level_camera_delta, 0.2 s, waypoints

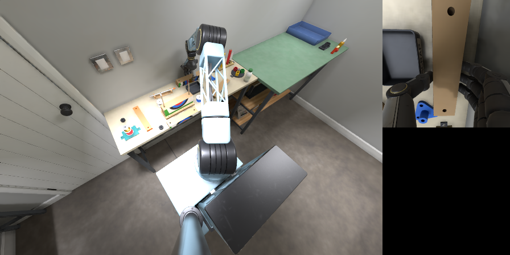R -5 809 1017, -2 100 3, -51 -4 86, 53, tips 0 -39 175, 30 38 178, 0 38 178, -30 38 178. Base. Camera 863, 0 87 49, 100 0 0

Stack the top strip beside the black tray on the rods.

R500493499500500500485t500528492i500482496m500483496r500482496 B500500500
